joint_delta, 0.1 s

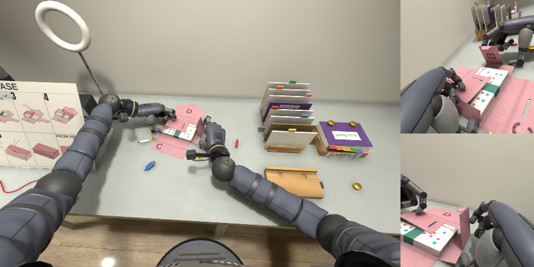R joints 18 22 -56 100 -39 -50 100, 555 -19 829, 57 37 -73, 82 -25 51, 37, tips 9 11 112, 14 83 115, 6 44 74, -10 40 66, -21 39 59. L joints 39 19 -24 57 86 -73 -55, 598 119 819, -17 -43 -89, -51 81 -29, 37, tips 13 -11 112, 15 -83 114, 6 -44 74, -10 -40 66, -21 -39 59. Torso joints 708. Base. Camera 121 -3 1410, 59 -2 -81, -3 -100 0

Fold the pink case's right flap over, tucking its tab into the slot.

R524514482494515546477504t512496504i501499499m500500500r500500500l501500500 L494497500499499507501498t504499500i500503500m500500500r500500500l500500500 B500500500
